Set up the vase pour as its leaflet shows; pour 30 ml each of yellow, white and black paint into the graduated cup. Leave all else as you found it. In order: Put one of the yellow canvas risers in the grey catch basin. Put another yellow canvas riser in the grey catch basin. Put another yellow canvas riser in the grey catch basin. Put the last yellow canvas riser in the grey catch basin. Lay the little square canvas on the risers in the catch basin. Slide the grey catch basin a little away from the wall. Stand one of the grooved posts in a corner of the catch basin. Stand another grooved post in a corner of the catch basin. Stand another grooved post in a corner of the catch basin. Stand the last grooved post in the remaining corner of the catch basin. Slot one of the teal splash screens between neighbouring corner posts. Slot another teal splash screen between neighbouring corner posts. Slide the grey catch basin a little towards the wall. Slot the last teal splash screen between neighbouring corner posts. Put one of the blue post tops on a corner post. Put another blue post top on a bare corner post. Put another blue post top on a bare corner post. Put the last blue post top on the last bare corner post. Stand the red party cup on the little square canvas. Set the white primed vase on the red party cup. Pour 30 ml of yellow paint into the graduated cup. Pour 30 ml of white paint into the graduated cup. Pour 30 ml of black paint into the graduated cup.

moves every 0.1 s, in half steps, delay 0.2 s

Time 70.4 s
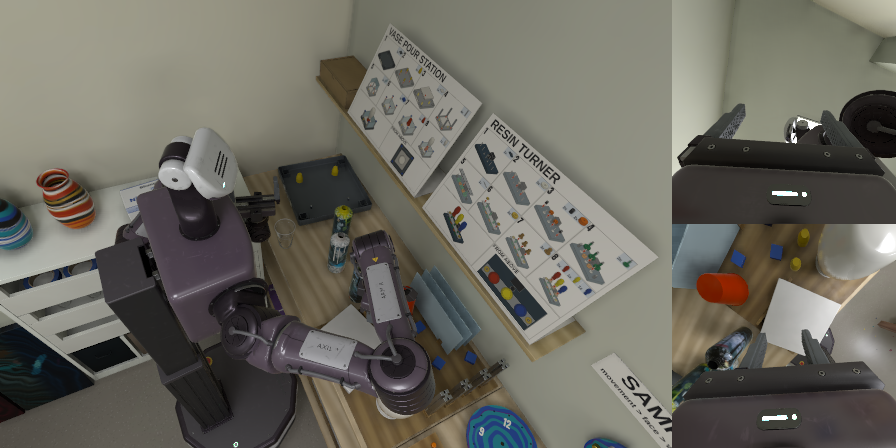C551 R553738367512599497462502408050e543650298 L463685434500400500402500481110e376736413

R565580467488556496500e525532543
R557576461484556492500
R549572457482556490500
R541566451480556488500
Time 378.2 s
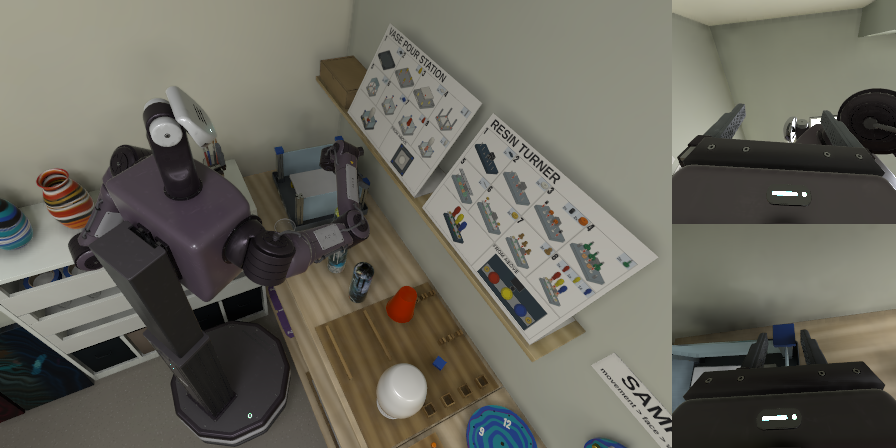C551 R553752508565571527539500408046e531708415 L421685458500400500419500441110e350735402

Re496530482
Re496524482
Re497522483
R499498497e496518485
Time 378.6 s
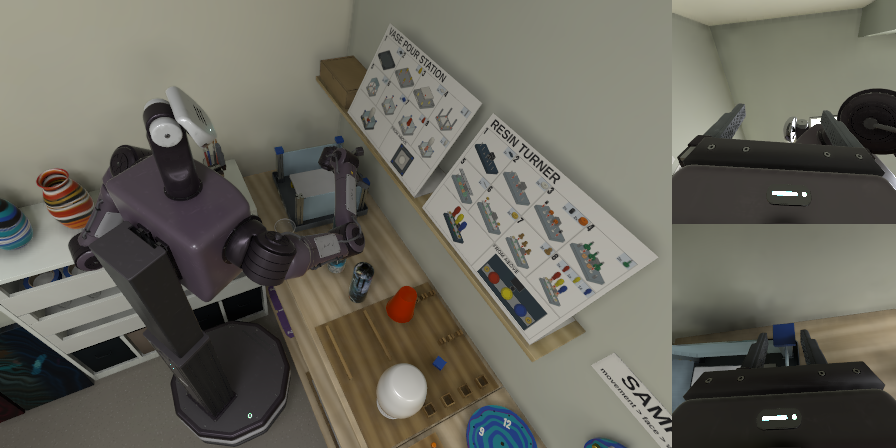C551 R553752508565571527538500408046e529717410 L421685458500400500419500441110e350735402

Re497518487
Re496514489
R499484497
R497462492
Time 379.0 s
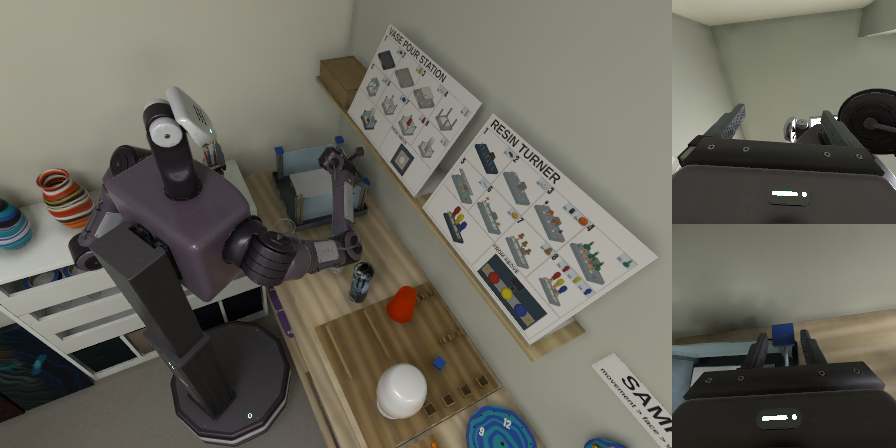C551 R553752508565571527538500408046e528722407 L421685458500400500419500441110e350735402

R488456465499504502500
R478468427496510507500
R472482394494512508500e470562447
R471488378492514507500
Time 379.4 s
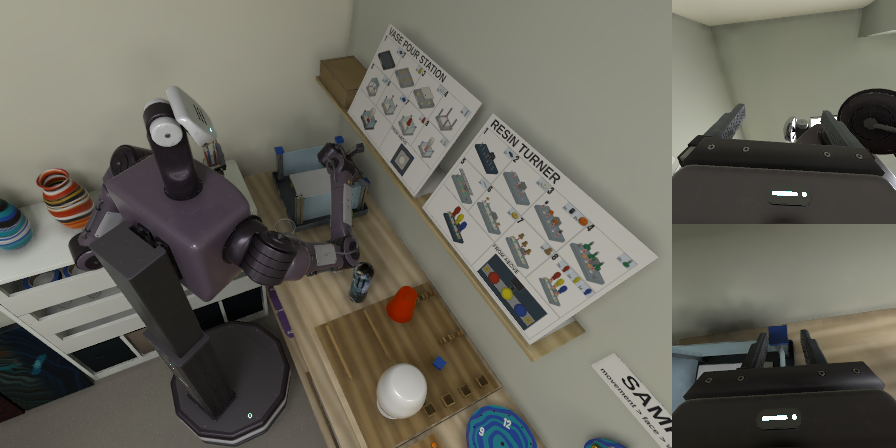C551 R551745503565572525537500407046e527725405 L421685458500400500419500441110e350735402

R474494373493514510500
R480498374493516510500
R492502377496518509500
R503504381497518510500e485528419
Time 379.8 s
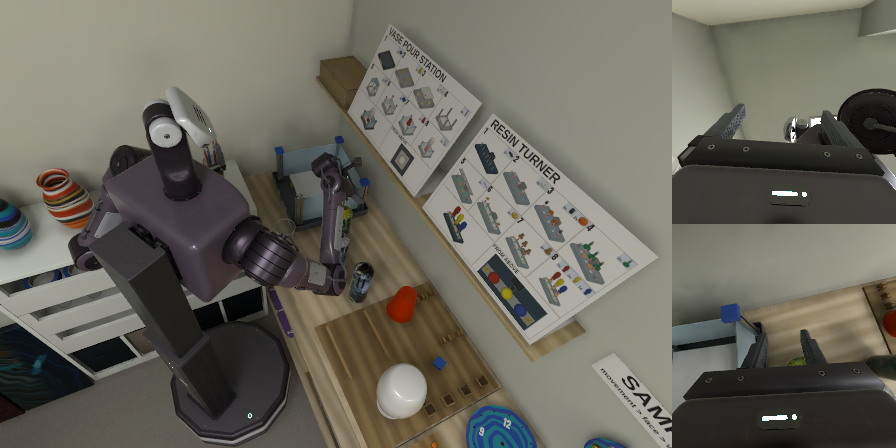C551 R546743477561578516528498404046e519739391 L421685458500400500419500441110e350735402

R514508382499518511500e508512403
R526510381502520510500e498510401
R534512383505520512500e472512408
R541514386505520512500e454514417
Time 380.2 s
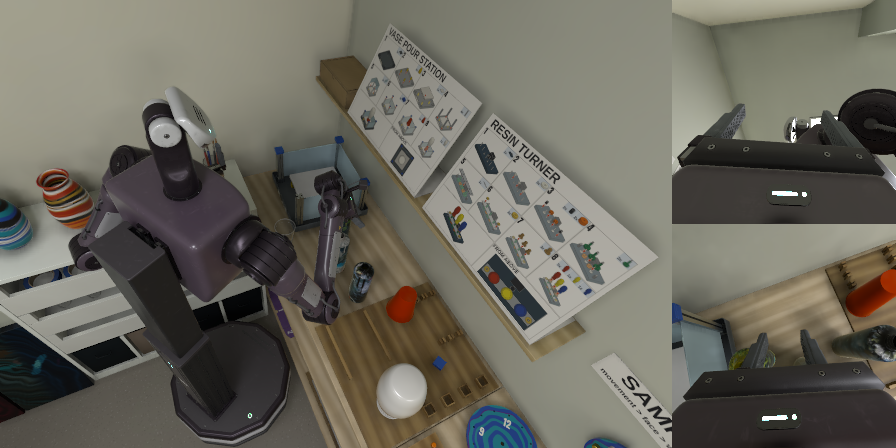C551 R547744451556582508515499401046e515745373 L421685458500400500419500441110e350735402

R546516389506522510500e444512429
R554518393509522509500
R557520394509522509500
R559520395509522509500
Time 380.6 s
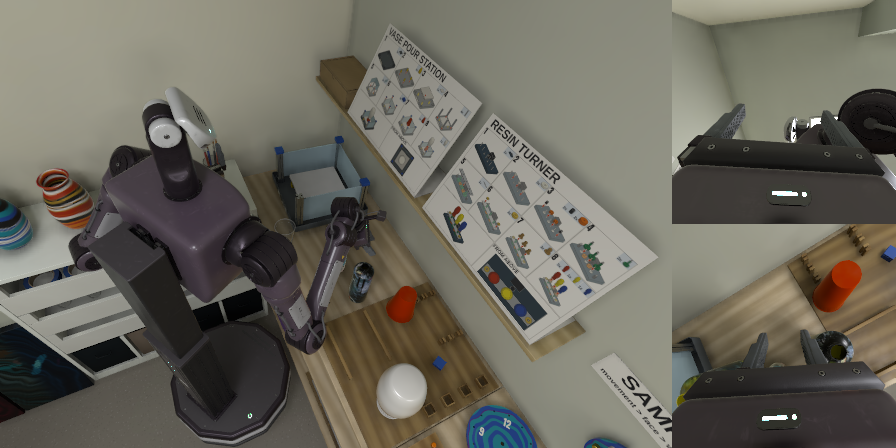C551 R557748426550587504499505400046e505748354 L421685458500400500419500441110e351735402

R561520396509522509500
R561522396509522509500
R562526397507522508500
R563530400504524509500
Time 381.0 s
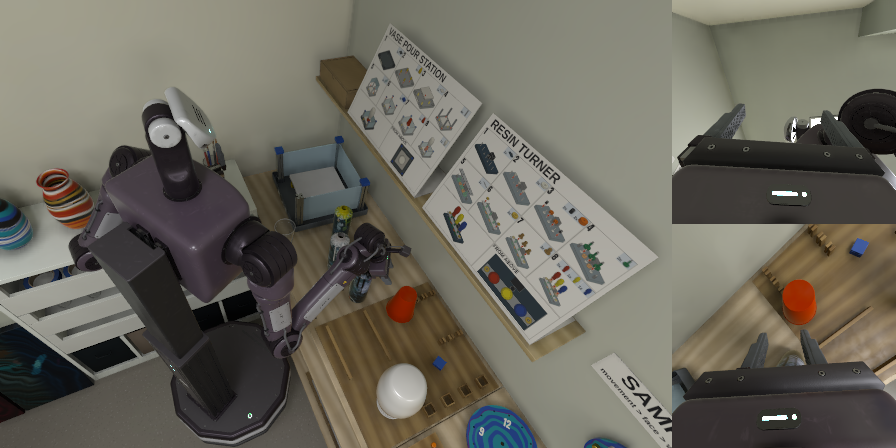C551 R570752403543590503482512402046e489751353 L421685458500400500419500441110e351735402

R564532402504524511500
R568536404504524511500
R571542408500526509500
R571548412497526510500
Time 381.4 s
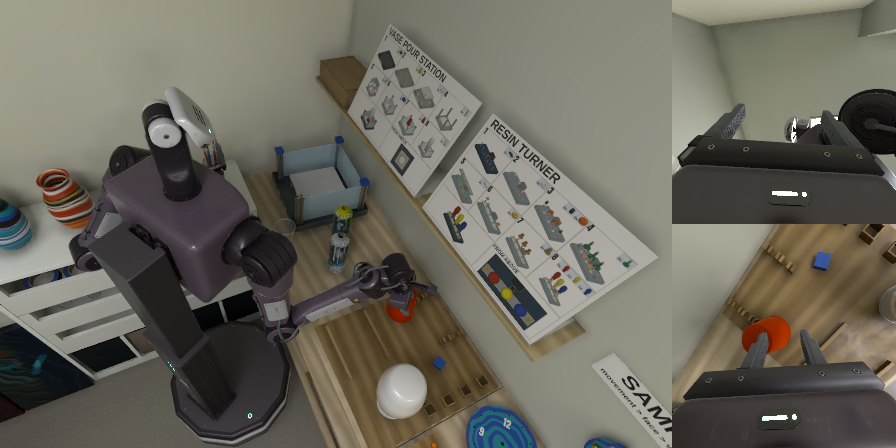C551 R585759381536593500464514408046e487753363 L421685458500400500419500441110e351735402

R571554419495526511500
R573558425493528510500
R569560434491526509500
R556556445493522510500
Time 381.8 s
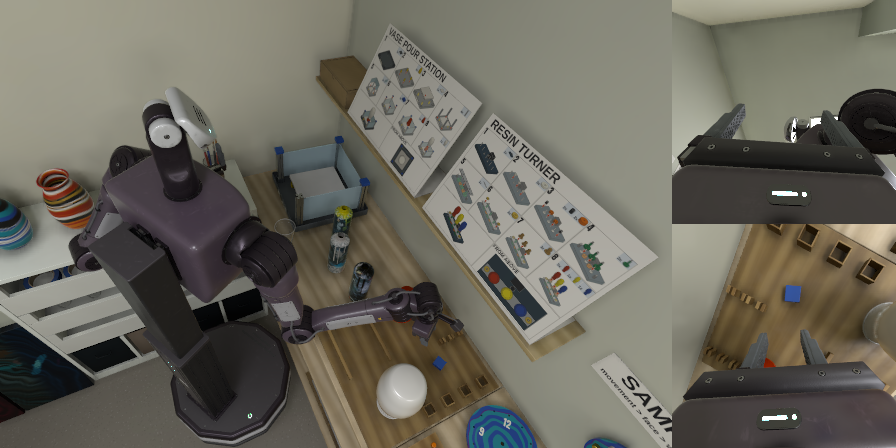C551 R601770362527596491446508416046e500751362 L421685458500400500419500441110e351735402

R539548461495514506500
R520538483497506501500
R504526497
R497512501
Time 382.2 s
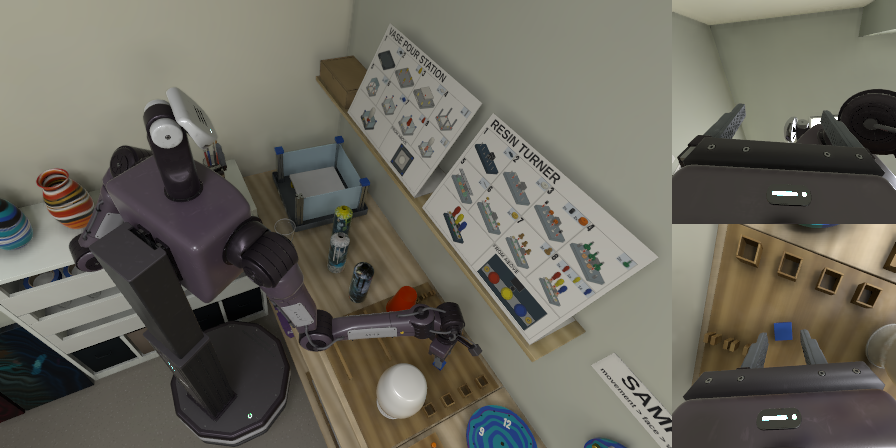C551 R612782351519597484435500424046e512746356 L422685458500400500419500441110e351735402

R497504501500500500500
hold
hold
hold
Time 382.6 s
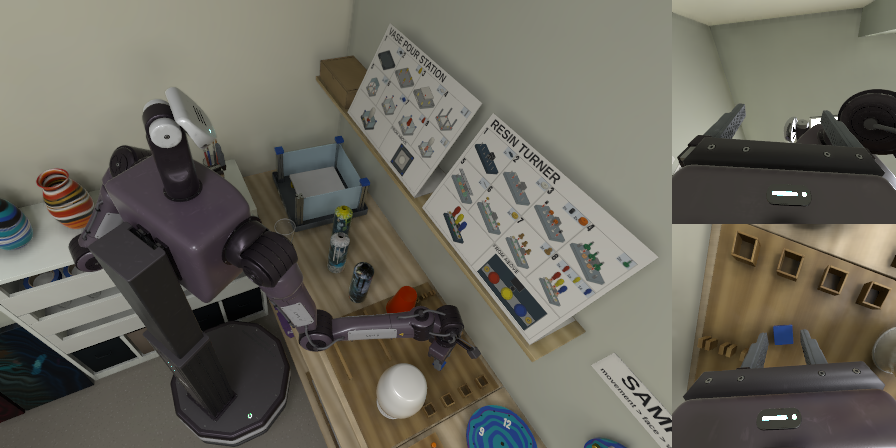C551 R612785352519597483434500424046e512746356 L421685458500400500419500441110e351735402

hold
R495496502
hold
hold
hold
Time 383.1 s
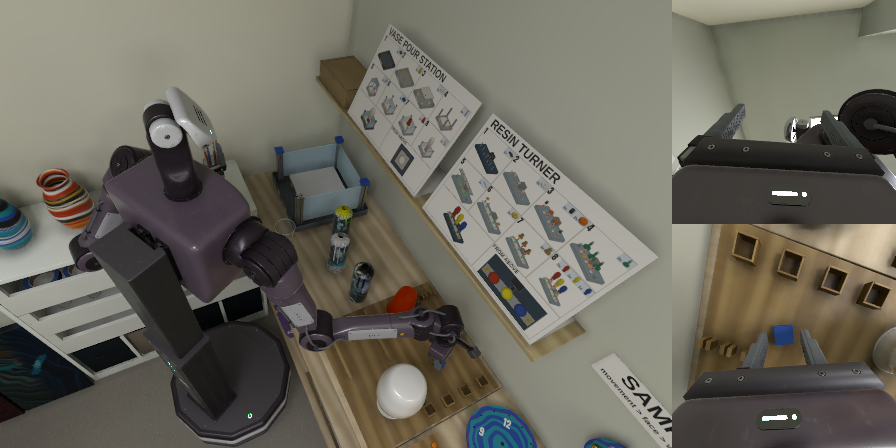C551 R612785352519597484434500424046e512746356 L421685458500400500419500441110e351735402

hold
hold
R497496501
hold
hold
hold
hold
R496498498
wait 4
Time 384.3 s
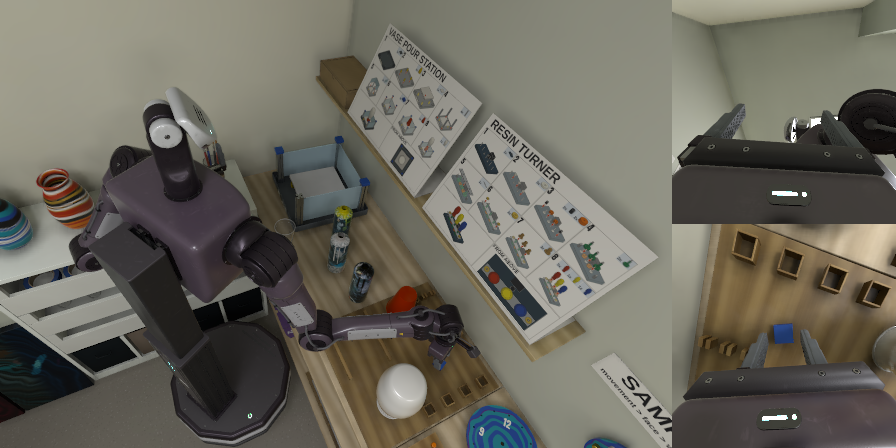C551 R612785352519597484434500424046e512746356 L421685458500400500419500441110e351735402

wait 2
R500514500498502499500
R500528500498504499500
R498530499
R497524501
R497514501
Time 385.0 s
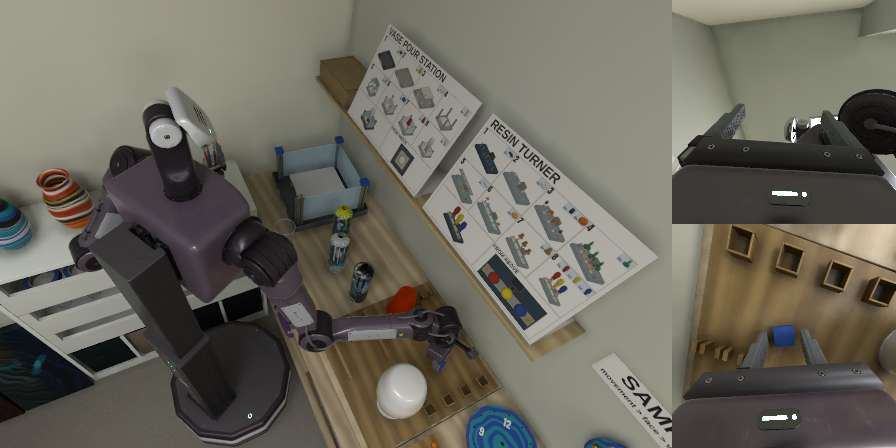C551 R612789352519597482433500426046e512746355 L421685458500400500419500441110e351735402

hold
hold
R498496499500500500460
R498496499500500500460
R496498500500500500460
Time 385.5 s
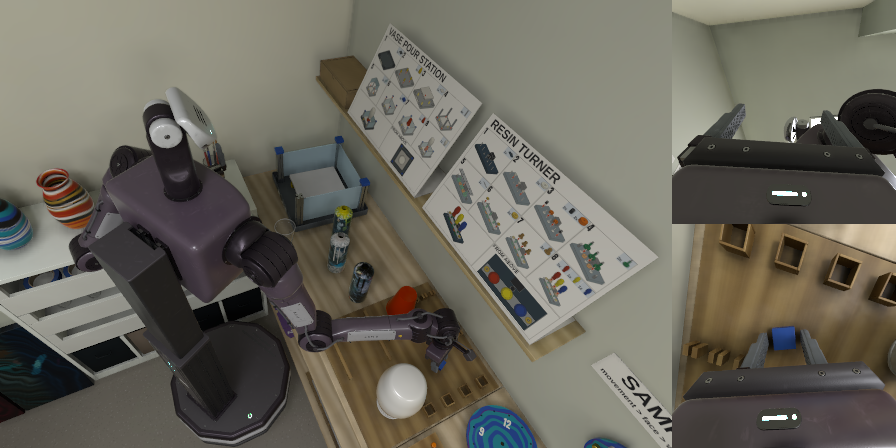C551 R612792352519597482433500426046e511746355 L421685458500400500419500441110e351735402

R496498500
R498498499501500498460
R498496499501500498469
hold
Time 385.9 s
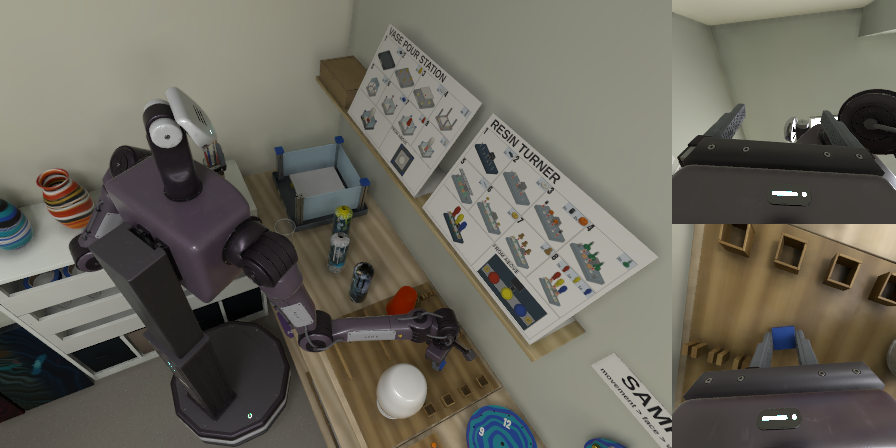C551 R612792352519597482433500426031e511746355 L421685458500400500419500441110e351735402

hold
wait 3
R497480501
R498464504499498497500
R498454517498490490500
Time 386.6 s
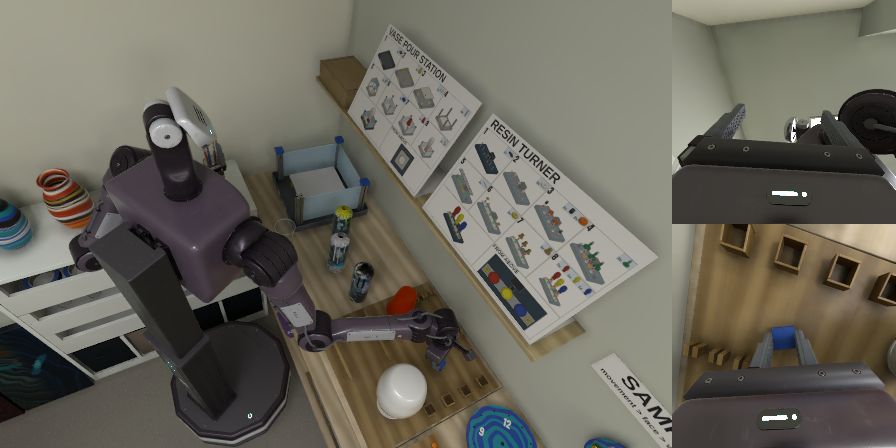C551 R612792352520597483433500426030e511746355 L421685458500400500419500441110e351735402

R496450534498480481500
R496440554499470470500
R494434566499464462500
R494428575499460457500
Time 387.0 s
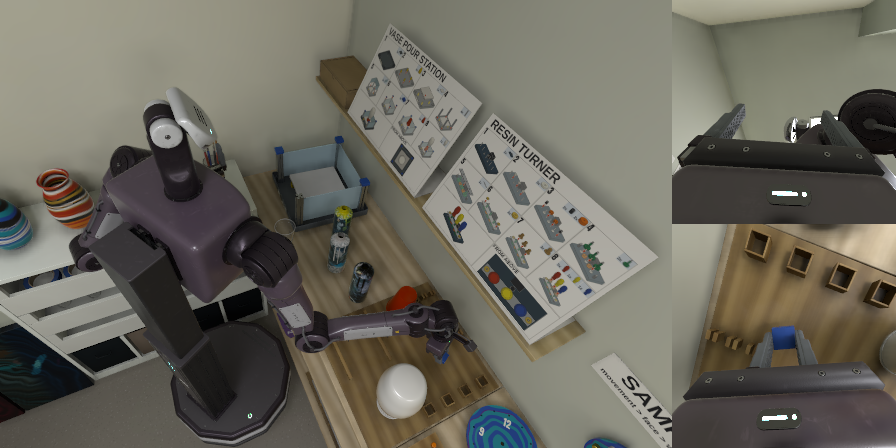C551 R612783356528594484439504421030e508747355 L422685458500400500419500441110e351735402

R493428577499458457500e443514503
R489430580497458461500e447510503
R487432585495456462500e453508501
R481438587493454465500
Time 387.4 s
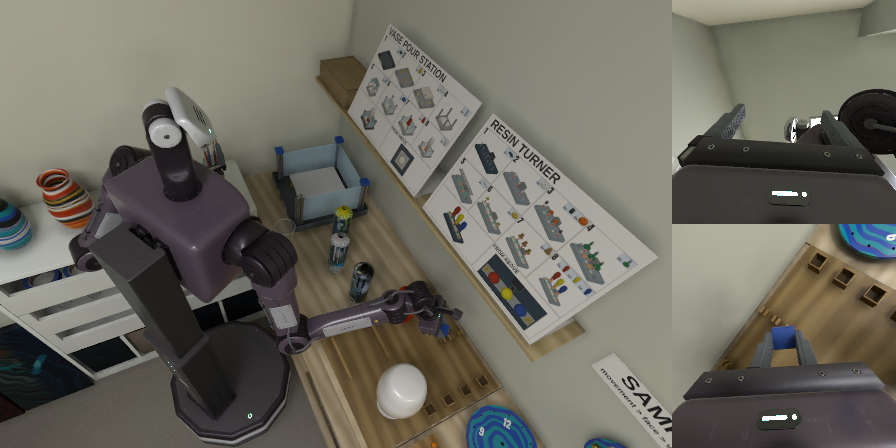C551 R611768372559581496469518407030e495751355 L421685458500400500419500441110e351735402

R475442590491452469500e473500487
R469448594489450472500e487496473
R463454596486448475500
R460460598484446479500
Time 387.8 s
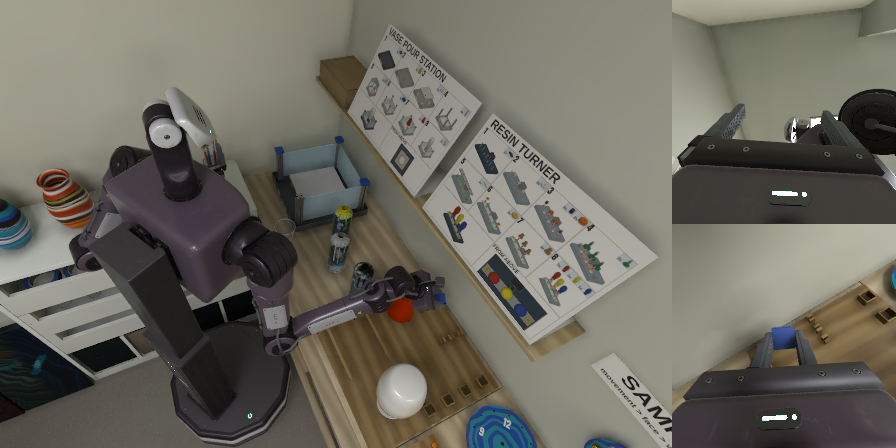C551 R607754392576563516508515401030e487752353 L421685458500400500419500441110e351735402

R457464599482446482500e528492480
R455470600479448483500e543490481
R452474597478448487500e547494504
R448478595477448488500e555498525
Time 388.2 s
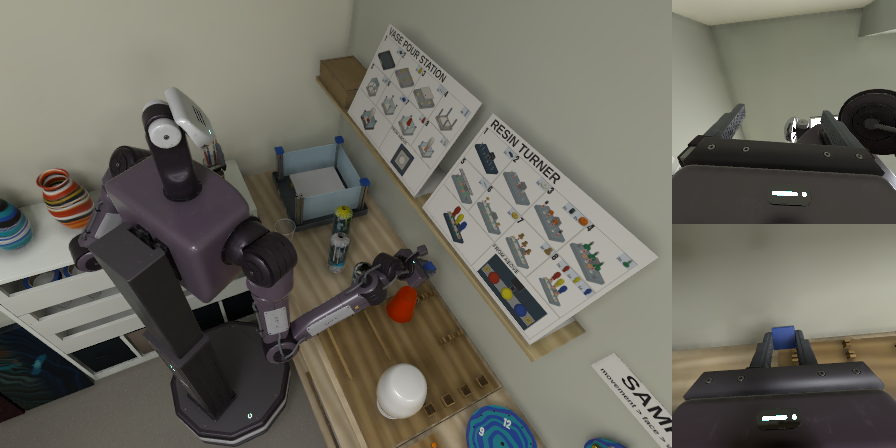C551 R599745414575553539548498412030e489750348 L421685458500400500419500441110e351735402

R446480596474448489500e562496537
R440482598473448491500e568492552
R432484596473448491500e574486566
R422486593472448493500e593470555
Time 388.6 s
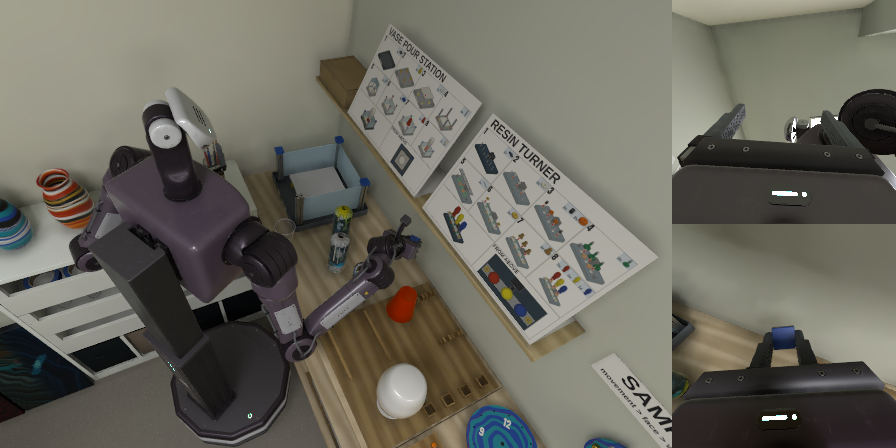C551 R588740435561555557577478440030e501749351 L421685458500400500419500441110e351735402

R414486587472452497500e622440534
R415490572475460501500e635412507
R418496557476466504500e632390494
R419498547478470504500e614380505
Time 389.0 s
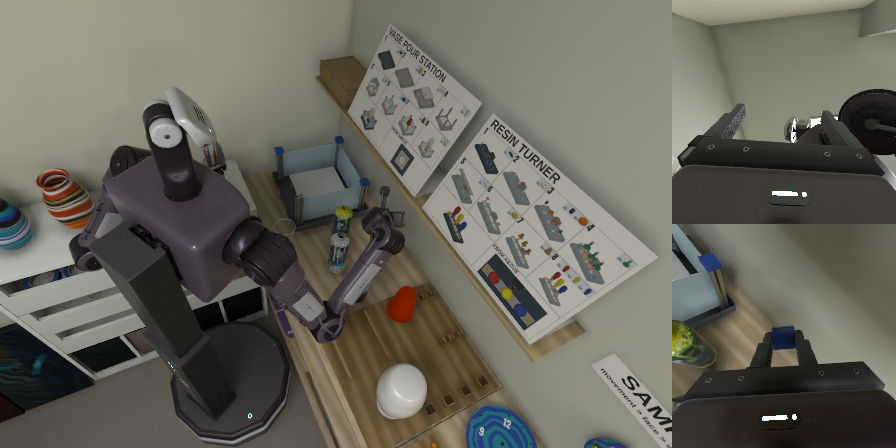C551 R571737457540565564591465479030e521742362 L421685458500400500419500441110e351735402

R416500539479476507500e591382523
R413502535480480508500e570390539
R411504531481482511500e550398552
R404504526480486513500e536404563
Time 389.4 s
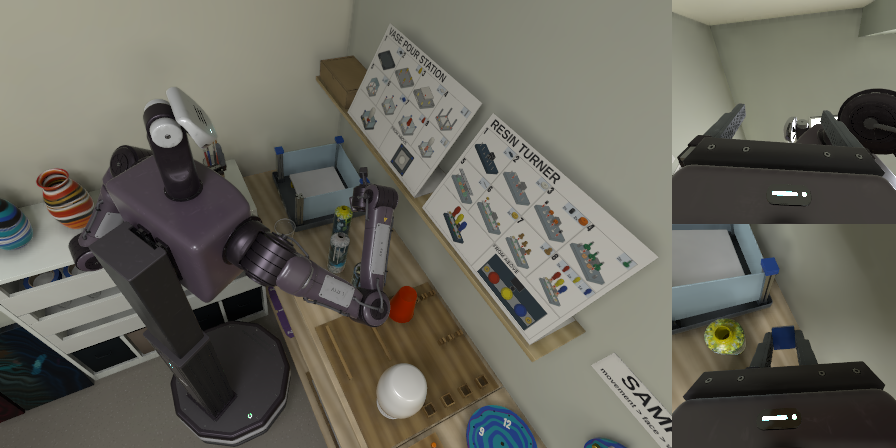C551 R553737468524577559594466507030e546718364 L421685458500400500419500441110e350735402

R399504523479488514500e521412575
R387508524477488515500e507416589
R377510522477488515500e492424597
R374510520477488515500e477436600
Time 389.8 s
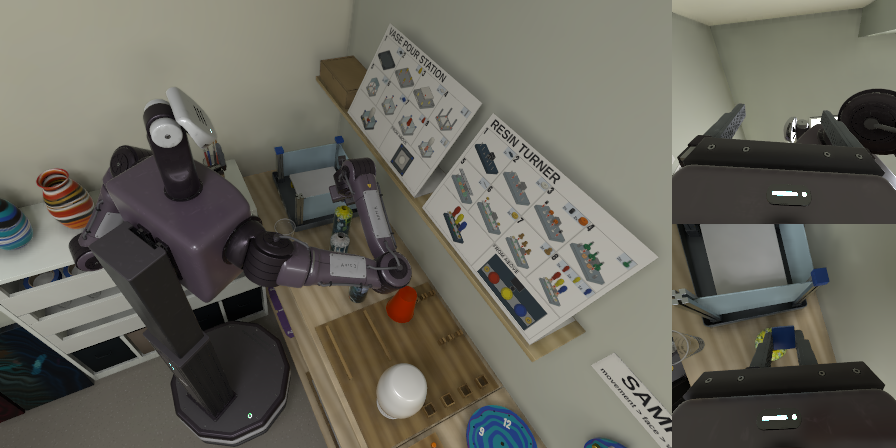C551 R532739474511587549594476522030e554697377 L421685458500400500419500441110e350735402

R377510519477488515500e467440598
R394514516479490514500e466446581
R419518511483494512500e468456560
R453524505492496507500e479472534
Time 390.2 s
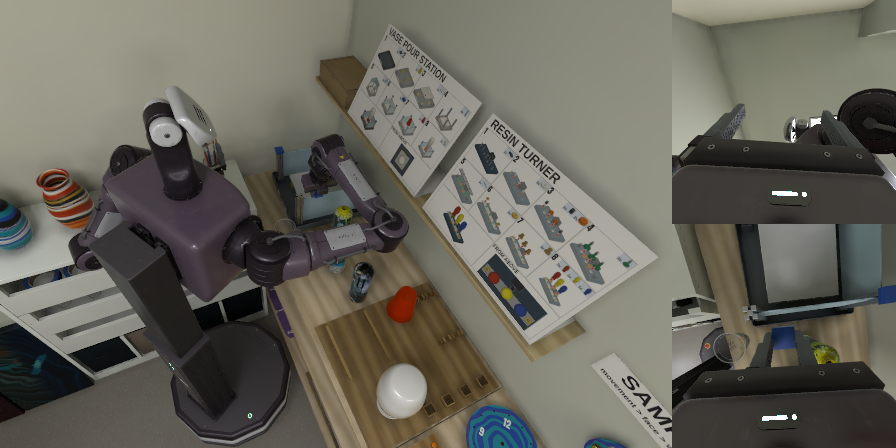C551 R505741479497595532594492534030e550681399 L421685458500400500419500441110e350735402

R484528501e493486510
R499518497
hold
R499500497500500500500
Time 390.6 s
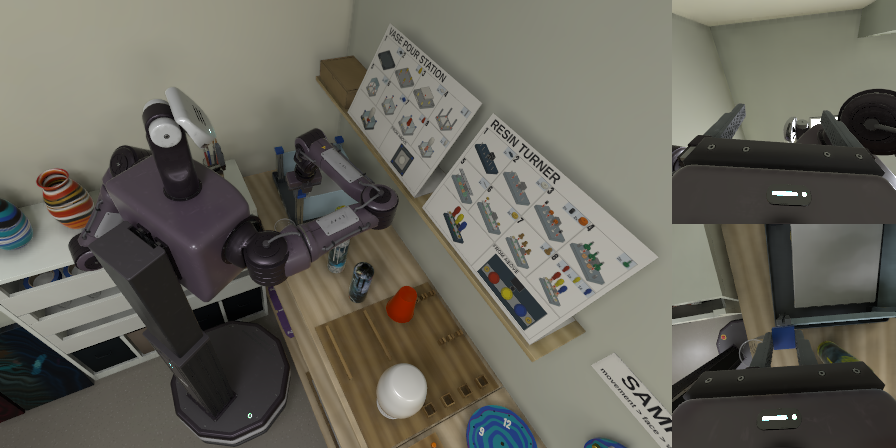C551 R494747481491597524593500537030e545674407 L421685458500400500419500441110e350735402

R498498499
hold
hold
hold
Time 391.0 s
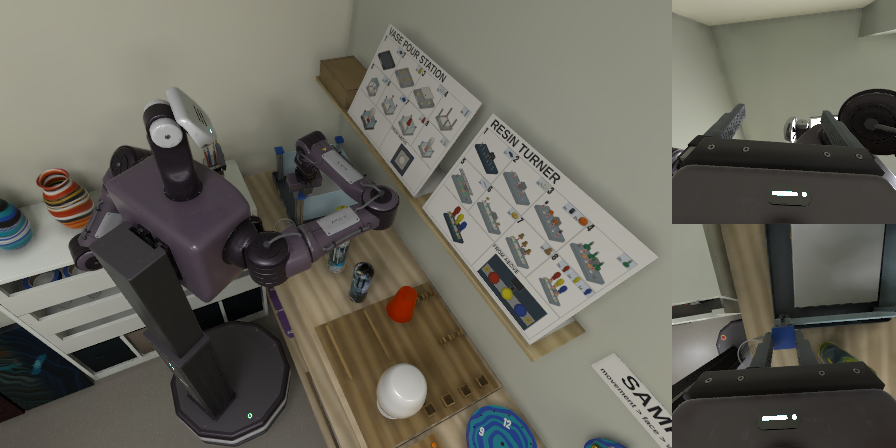C551 R494748481490597524593500537030e545674407 L421685458500400500419500441110e350735402

hold
hold
hold
R500500496
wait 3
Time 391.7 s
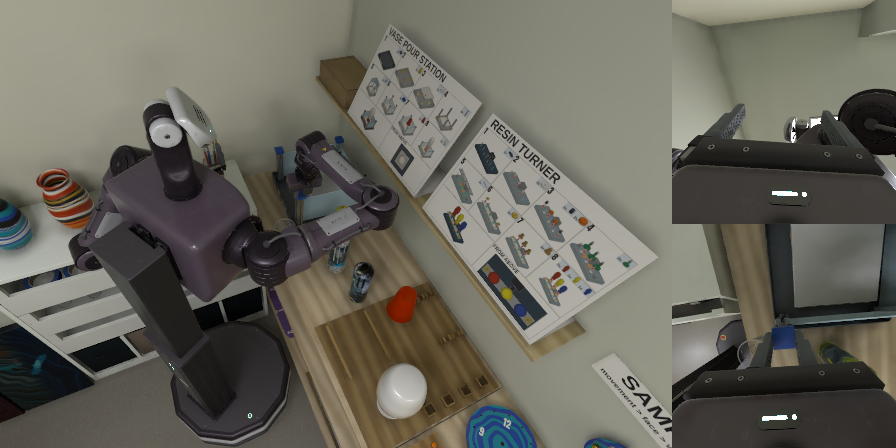C551 R494748481491597524593500537030e546674407 L421685458500400500419500441110e350735402

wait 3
R497500505
R493502514e491488513
R492502516e487480516
R492500512e493486510
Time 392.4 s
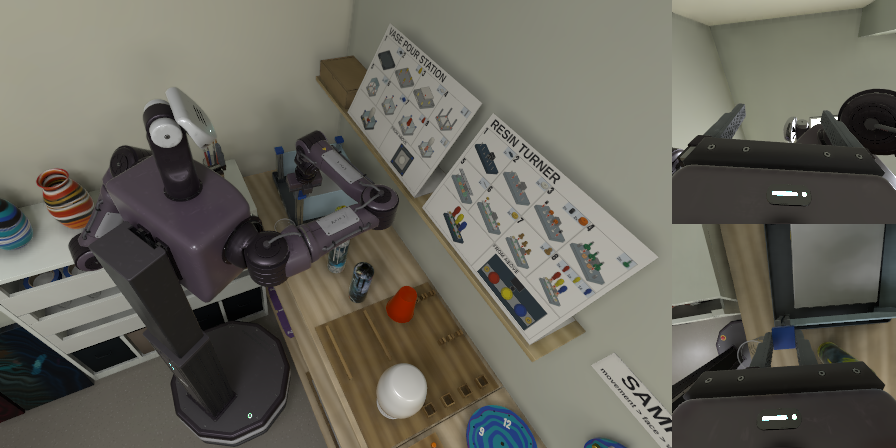C551 R494748482490597524593500537030e545674407 L421685458500400500419500441110e350735402

R496500504e495492506
Re499500502
hold
hold
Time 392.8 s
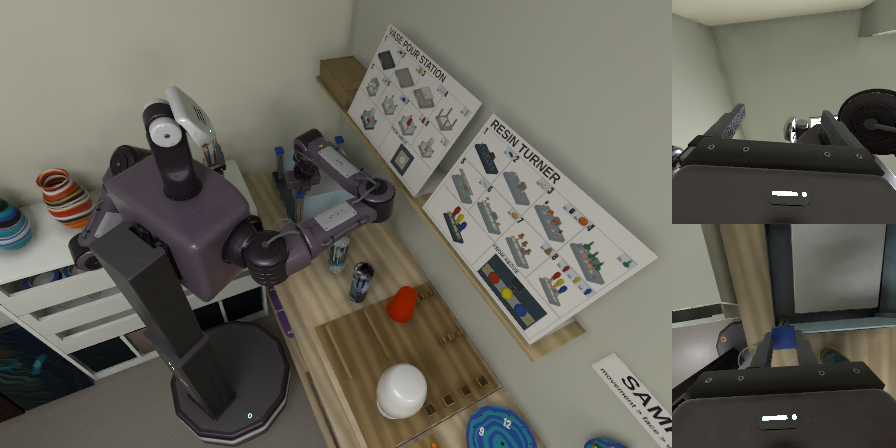C551 R493749484491597524593500537030e543671410 L421685458500400500419500441110e350735402

hold
R499502497
R499504497
R499506497
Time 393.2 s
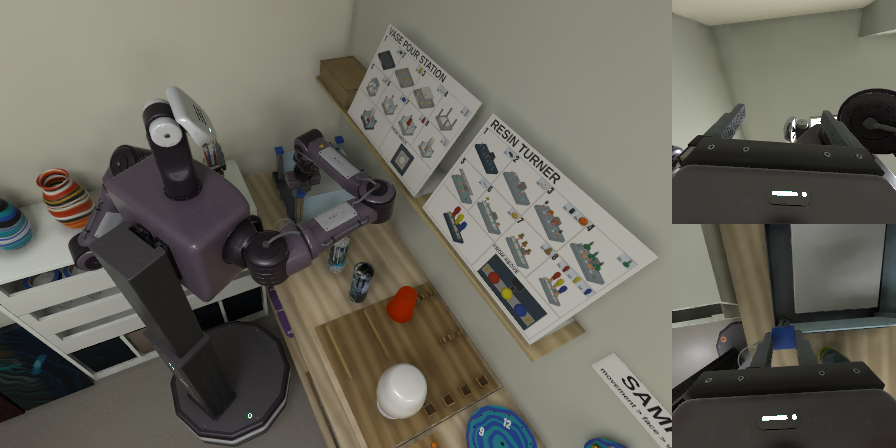C551 R493749484490597524593500537030e543672410 L421685458500400500419500441110e350735402

R499508497
R499510497
R498510499
R498510499
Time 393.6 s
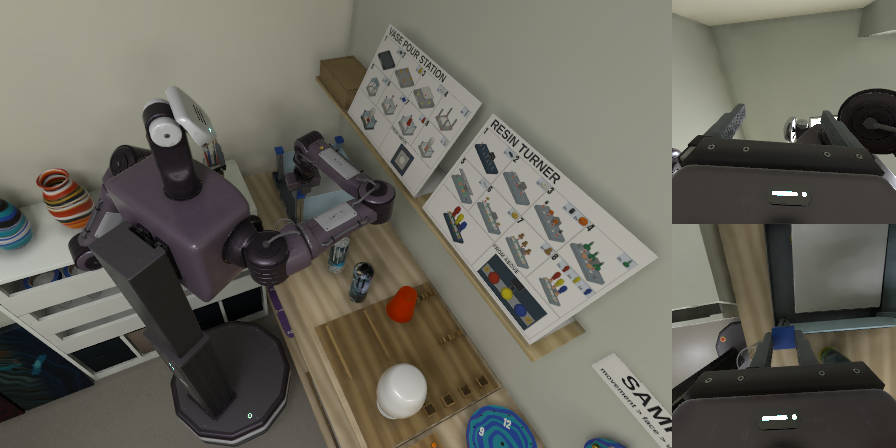C551 R493751484491597524593500537030e543672410 L421685458500400500419500441110e350735402

R499512497
R499514497
R499516497
R499516497
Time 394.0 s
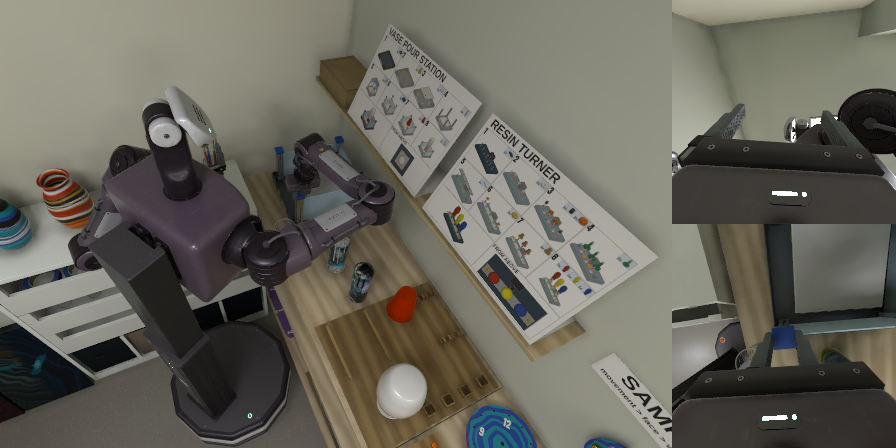C551 R493752484491596525593500537030e543673410 L421685458500400500419500441110e350735402

R499518497
R499524497
R499528497
R502530496
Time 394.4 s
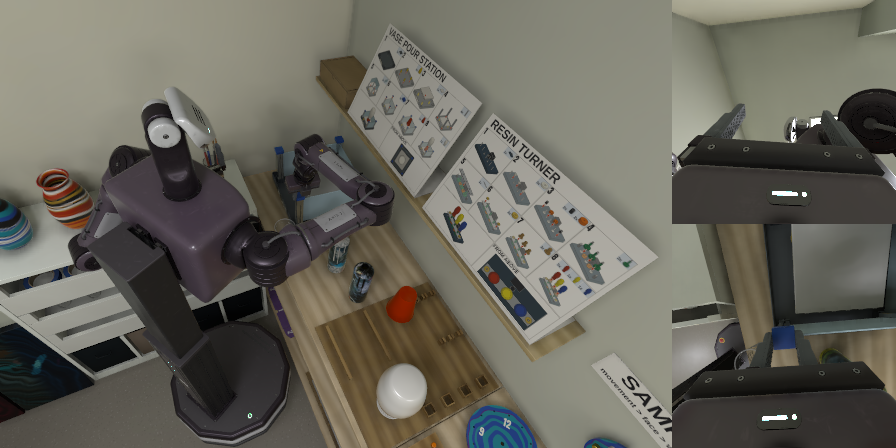C551 R493753484491596525593499537030e543674410 L421685458500400500419500441110e350735402

R501500498
hold
R499500502500500500500
hold
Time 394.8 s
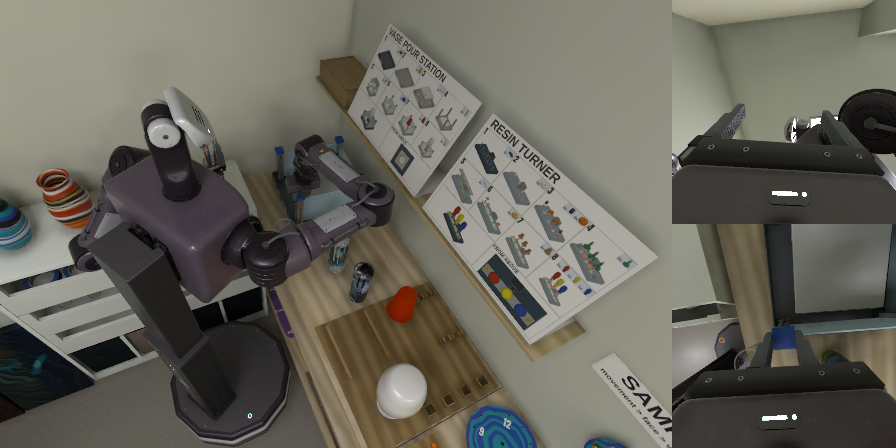C551 R493753485490596525593500537030e544674410 L421685458500400500419500441110e351735402

R498500495
hold
R500500496497500501516
R500500496
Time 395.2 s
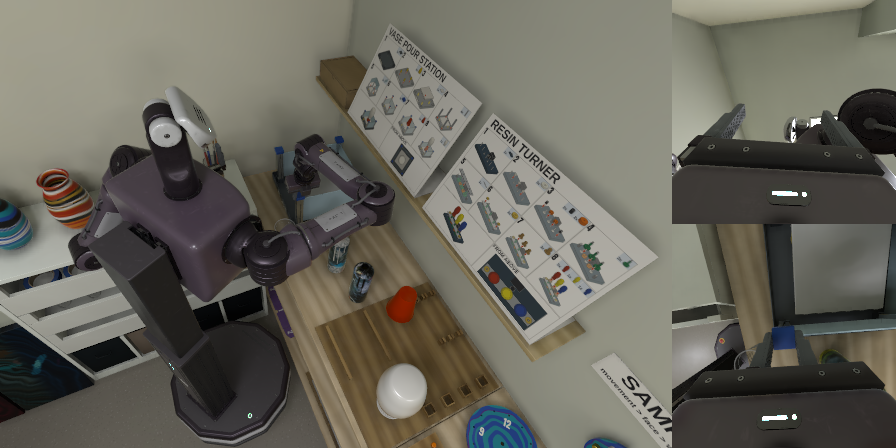C551 R493753485490596525593499537030e543674410 L421685458500400500419500441110e350735402

hold
hold
hold
hold
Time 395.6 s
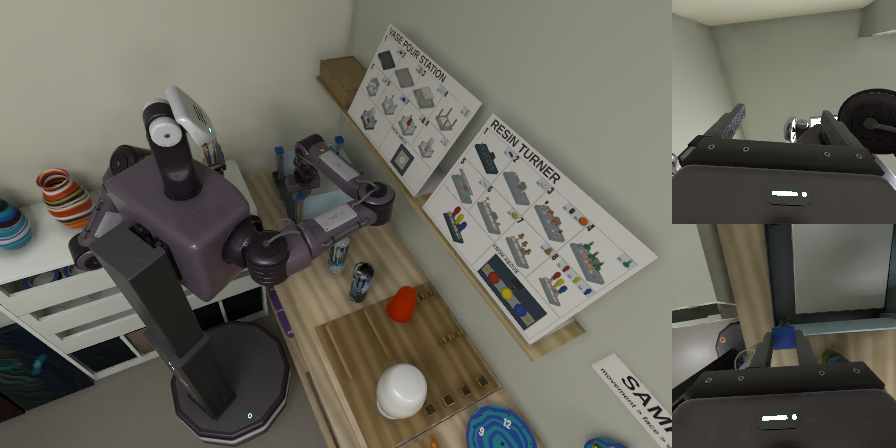C551 R493753484490596524593500537038e543674410 L421685458500400500419500441110e350735402

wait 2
R502476496
R507454490502502501534
R530456466502506501500
R560468438502512501500
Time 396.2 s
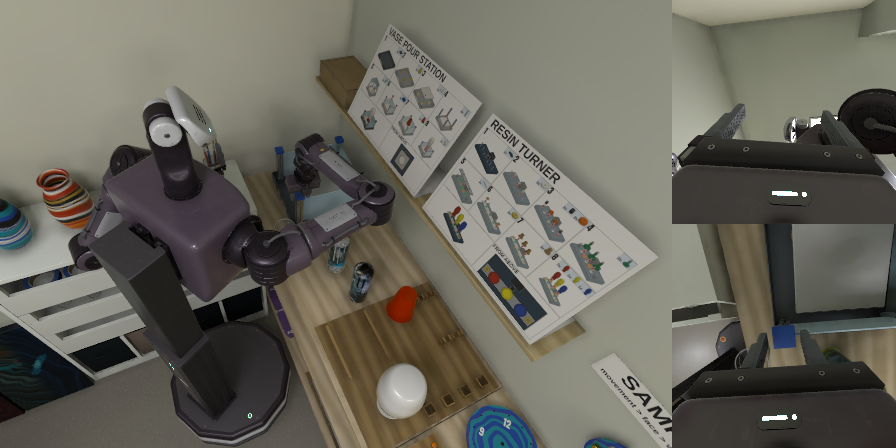C551 R493751484490597524593500537046e544673410 L421685458500400500419500441110e350735402

R579478423503514504500
R587486416503516504500
R589490415504518502500
R586492418504518500500e520500378
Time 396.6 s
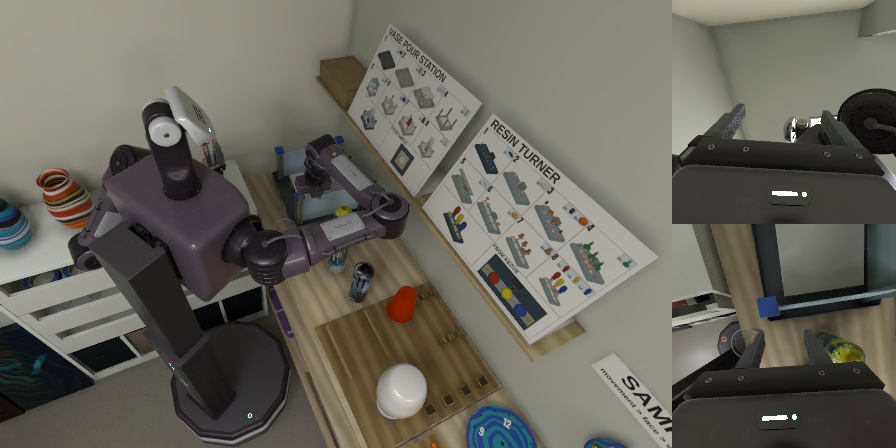C551 R504744473491596527595501530063e552671394 L421685458500400500419500441110e350735402

R585494419503520499500
R587496420502520501500
R588498421503520499500
R589500419503520499500
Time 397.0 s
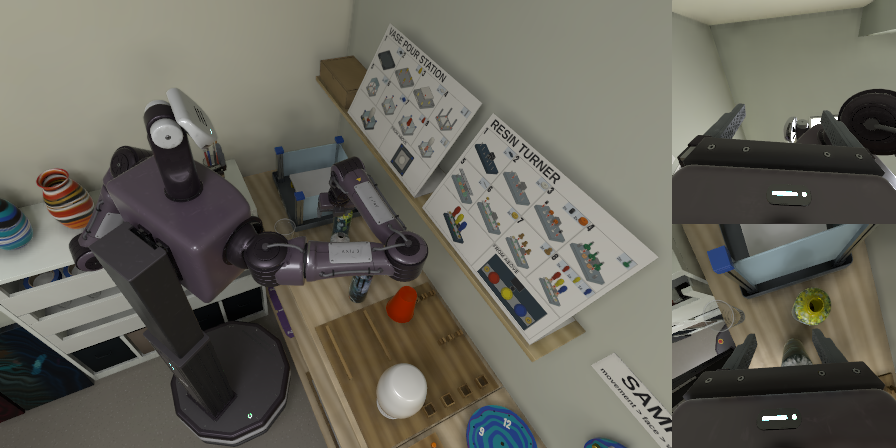C551 R524742455494595531599501516080e557672366 L421685458500400500419500441110e350735402

R589500419503520499500
R587502420501520498500
R585504419501520498500
R585508419501522498500
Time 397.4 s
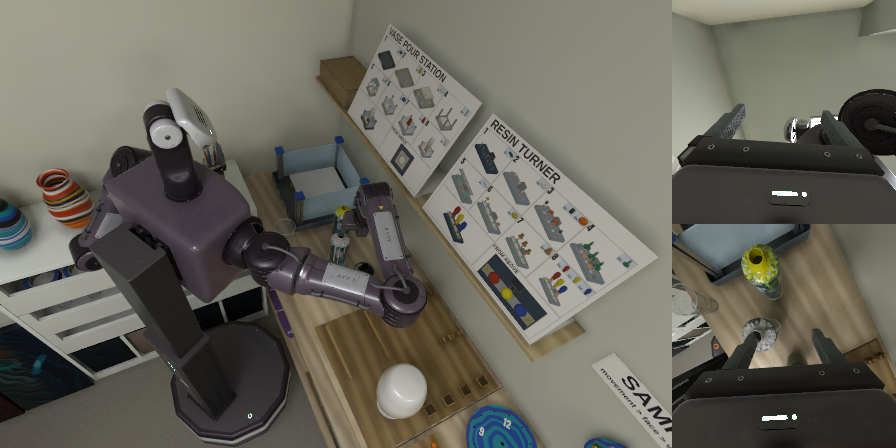C551 R545742437499594534600501501080e553676341 L421685458500400500419500441110e350735402

R585516419501520498500
R583522419498520499500
R580528417496520500500
R573532420496518500500
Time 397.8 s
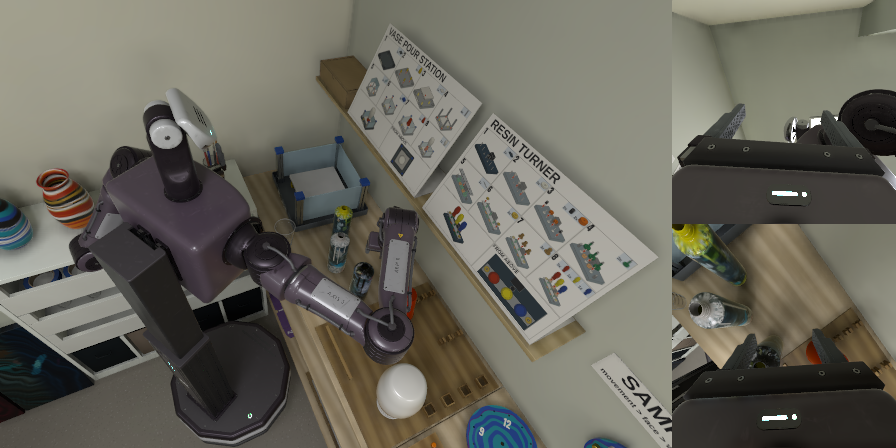C551 R564744419505594534599500485080e544679324 L421685458500400500419500441110e350736402

R562536430497516501500
R547538445498512499500
R527534469498508499500
R507528490
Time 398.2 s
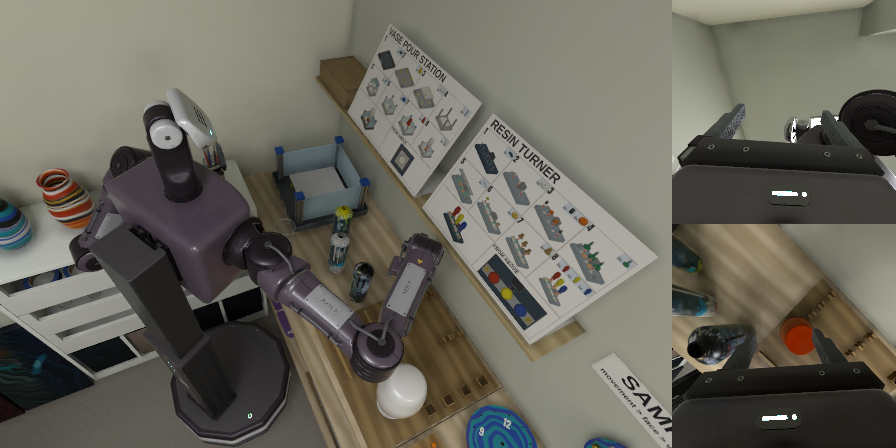C551 R581752402508595531596501471080e538679317 L421685458500400500419500441110e351736402

R498516499
hold
hold
hold
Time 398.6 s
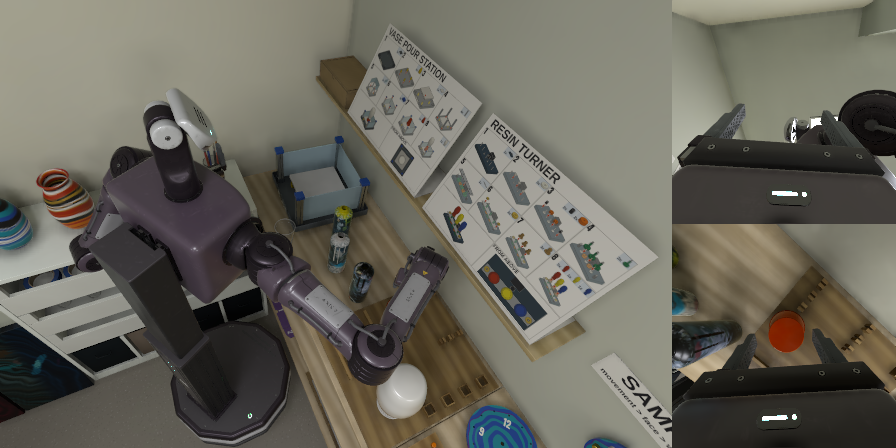C551 R585759398510595530595501468080e538679317 L421685458500400500419500441110e351736402

hold
hold
R495498502
hold
hold
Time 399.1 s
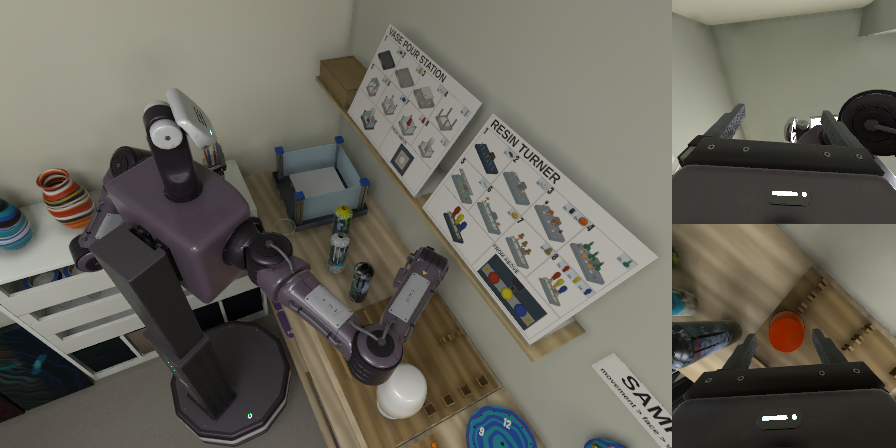C551 R585758398510595530595500468080e538679316 L421685458500400500419500441110e351736402

R497496501
hold
hold
hold
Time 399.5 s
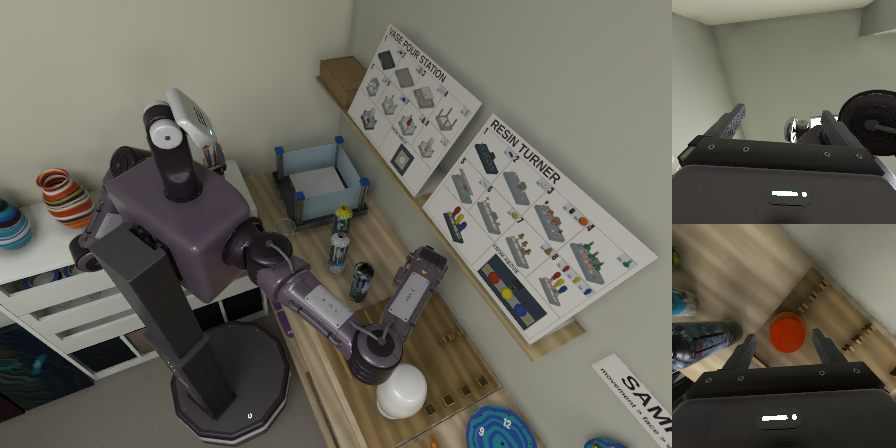C551 R585758398510595530595500468080e538679317 L421685458500400500419500441110e351736402

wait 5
R500514496498500499500
R503528495498498499497
R502536496
R501538498
R499532497
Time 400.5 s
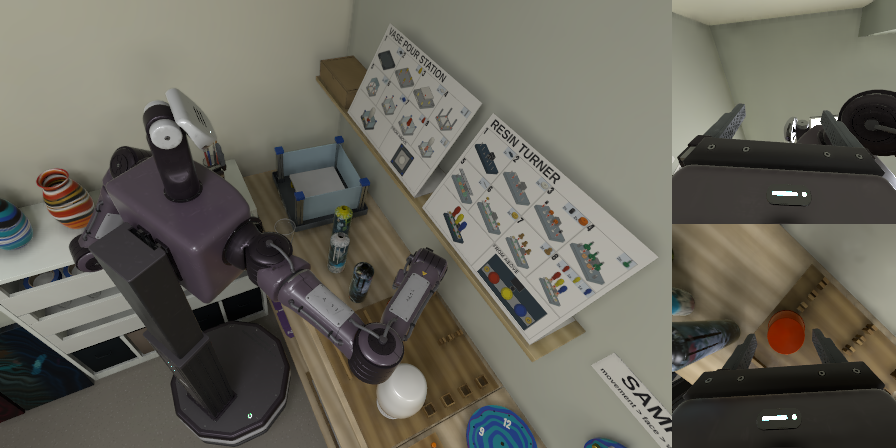C551 R585761398510595529595500469080e539679317 L421685458500400500419500441110e351736402

R496524498500500500497
hold
R496502498500500500497
hold
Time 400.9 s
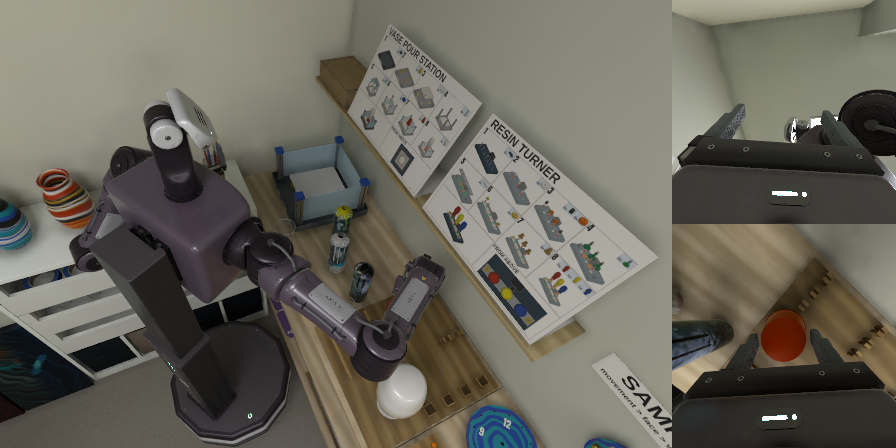C551 R586769397509595529595500469074e540679319 L421685458500400500419500441110e351736402

R498498499500502500497
hold
R497498501499500497497
hold
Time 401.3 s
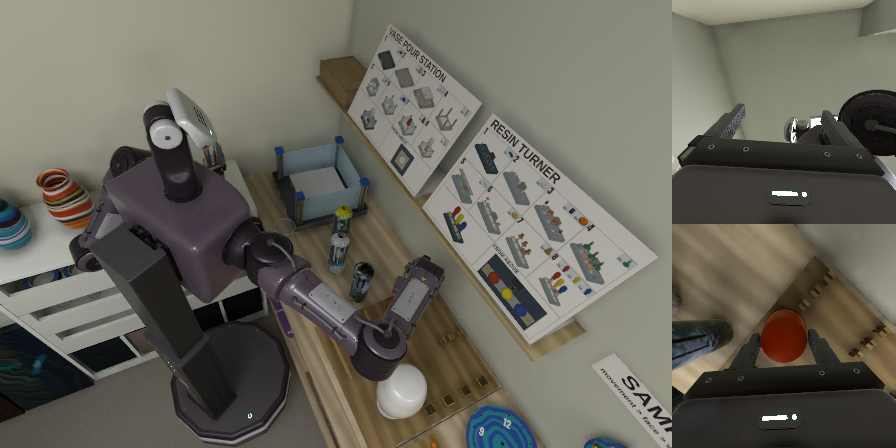C551 R586770397509595529595500468068e540679319 L421685458500400500419500441110e351736402

R496498498500500500497
hold
hold
hold
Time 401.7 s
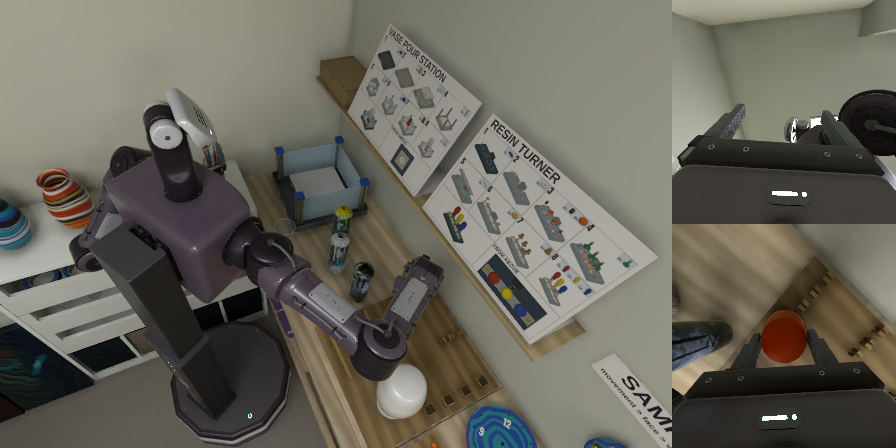C551 R586770397510595529595500468065e540679319 L421685458500400500419500441110e351736402

hold
R497480501
R496462500
R489450504507506499500
R482440509513512500500
